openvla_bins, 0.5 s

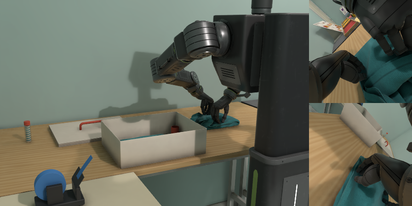R 306 83 1521, -1 97 25, -92 10 -38, 10, tips 13 28 104, 18 51 105, 3 51 105, -11 51 102, -23 52 92. L 259 54 1629, 0 97 25, -92 10 -39, 10, tips 12 -28 104, 18 -50 106, 3 -51 105, -11 -51 102, -24 -53 92. Base. Camera 492, 0 -97 -25

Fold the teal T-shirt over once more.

127 134 129 128 128 128 32 128 128 128 128 128 128 128 128 128 128 128 128 128 128 128 128 134 130 128 128 128 31 128 128 128 128 128 128 128 128 128 128 128 128 128 128 128 128 128 128
